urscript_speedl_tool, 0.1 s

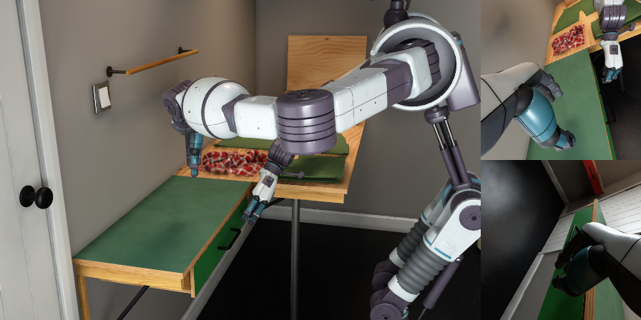R 26 761 1701, -45 88 14, -28 1 -96, 16, tips 21 40 153, 30 76 154, 5 78 155. L -144 493 1479, 0 100 0, 7 0 -100, 80, tips 21 -8 153, 30 -108 154, 5 -108 155. Base. Camera 1491, -1 31 95, 100 2 0

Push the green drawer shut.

speedl(in_tool([0.064, -0.043, -0.116, 0.03, 0.17, 0.03]), a=5) # right
rq_move(180) # right
set_thumb([0.000, -0.036, 0.000]) # right
set_index([0.000, 0.035, 0.000]) # right
set_middle([0.000, 0.036, 0.003]) # right
speedl(in_tool([0.000, 0.000, 0.000, 0.00, 0.00, 0.00]), a=5) # left
rq_move(84) # left
set_thumb([0.000, 0.000, 0.000]) # left
set_index([0.000, 0.000, 0.000]) # left
set_middle([0.000, 0.000, 0.000]) # left
set_base([0.000, 0.000, 0.00])
